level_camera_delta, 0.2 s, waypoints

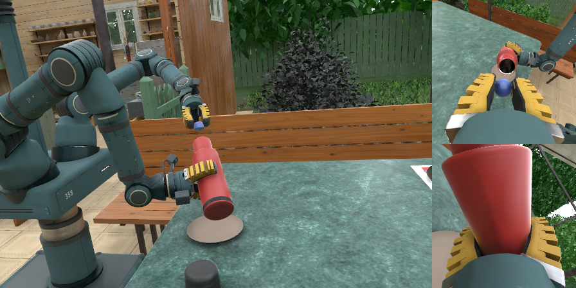R -43 349 854, 99 2 15, 8 -90 -43, 67. L -82 236 1073, 19 43 -88, -98 -1 -21, 26. Camera 496, -3 28 96, 99 10 0

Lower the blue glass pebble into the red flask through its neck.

R500500500498501500490 L494508479497502499493
